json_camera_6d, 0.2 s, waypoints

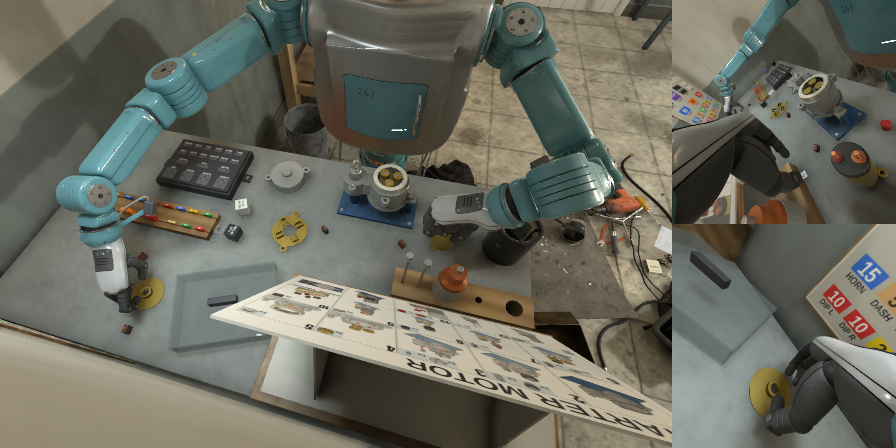R -406 138 690, 3 52 85, 7 85 -52, 20, tips 17 22 106, 17 71 108, 6 44 74. L 196 20 606, 4 52 85, 96 22 -18, 14, tips 15 -26 124, 15 -68 125, 7 -43 74. Base. Camera 668, -4 -52 -85
{"right": {"position": [-0.406, 0.138, 0.690], "rotation": [0.997, -0.073, 0.008, 0.066, 0.852, -0.519], "gripper": 0.020, "thumb": [0.017, 0.022, 0.106], "index": [0.017, 0.071, 0.108], "middle": [0.006, 0.044, 0.074]}, "left": {"position": [0.196, 0.020, 0.606], "rotation": [0.278, -0.827, 0.489, 0.960, 0.217, -0.178], "gripper": 0.014, "thumb": [0.015, -0.026, 0.124], "index": [0.015, -0.068, 0.125], "middle": [0.007, -0.043, 0.074]}, "base": [0.000, 0.000, 0.000]}

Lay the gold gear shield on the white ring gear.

{"right": {"position": [-0.406, 0.148, 0.707], "rotation": [0.997, -0.076, 0.003, 0.067, 0.849, -0.524], "gripper": 0.018, "thumb": [0.017, 0.024, 0.106], "index": [0.017, 0.070, 0.108], "middle": [0.006, 0.043, 0.075]}, "left": {"position": [0.197, 0.019, 0.606], "rotation": [0.278, -0.827, 0.489, 0.960, 0.217, -0.178], "gripper": 0.014, "thumb": [0.016, -0.026, 0.124], "index": [0.016, -0.067, 0.125], "middle": [0.006, -0.044, 0.073]}, "base": [-0.001, 0.000, 0.000]}
